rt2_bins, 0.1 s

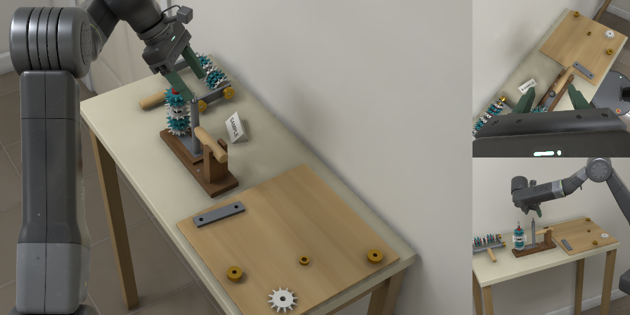R 647 214 218, 17 -52 -84, -95 -32 0, 66. Camera -207 -527 1102, 58 43 -70, 59 -80 0

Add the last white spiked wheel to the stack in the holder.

0 119 112 124 128 128 119 101
